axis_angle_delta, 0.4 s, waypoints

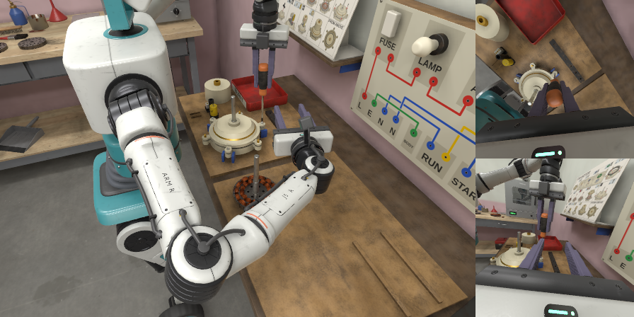R 425 -175 209, 28 96 -6, 96 -28 1, 55. L 423 -10 211, 1 0 -100, 84 -54 1, 29. Base. Camera 68 -761 649, 25 70 -67, 94 -35 -2

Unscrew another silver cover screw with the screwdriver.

right position: 0.0 0.0 0.0
left position: 0.1 0.1 0.1; rotation: 0.00 0.00 -1.00 49.6; gripper: 0.0
base: 0.0 0.0 0.0
